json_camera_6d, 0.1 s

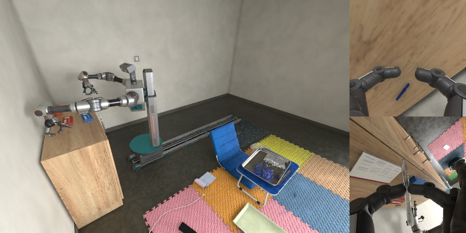R -952 -243 1697, 29 96 -3, 95 -29 -14, 1, tips 0 -11 129, 23 78 145, 0 7 131, -23 78 145. L -943 142 1217, 2 89 46, -35 44 -83, 19, tips 0 20 129, 23 -102 129, 0 -17 131, -23 -102 129. Base. Camera 1501, -2 -89 -46
{"right": {"position": [-0.952, -0.243, 1.697], "rotation": [0.143, -0.007, 0.990, 0.947, -0.289, -0.139], "gripper": 0.001, "thumb": [0.000, -0.011, 0.129], "index": [0.023, 0.078, 0.145], "middle": [0.000, 0.007, 0.131], "ring": [-0.023, 0.078, 0.145]}, "left": {"position": [-0.943, 0.142, 1.217], "rotation": [0.937, 0.145, -0.319, -0.350, 0.438, -0.828], "gripper": 0.019, "thumb": [0.000, 0.020, 0.129], "index": [0.023, -0.102, 0.129], "middle": [0.000, -0.017, 0.131], "ring": [-0.023, -0.102, 0.129]}, "base": [0.000, 0.000, 0.000]}

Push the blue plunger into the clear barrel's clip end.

{"right": {"position": [-0.952, -0.243, 1.697], "rotation": [0.143, -0.007, 0.990, 0.947, -0.289, -0.139], "gripper": 0.000, "thumb": [0.000, 0.000, 0.121], "index": [0.023, 0.078, 0.145], "middle": [0.000, -0.012, 0.115], "ring": [-0.023, 0.078, 0.144]}, "left": {"position": [-0.944, 0.141, 1.217], "rotation": [0.937, 0.147, -0.317, -0.349, 0.434, -0.831], "gripper": 0.019, "thumb": [0.000, 0.019, 0.129], "index": [0.023, -0.103, 0.129], "middle": [0.000, -0.017, 0.130], "ring": [-0.023, -0.103, 0.129]}, "base": [0.000, 0.000, 0.000]}
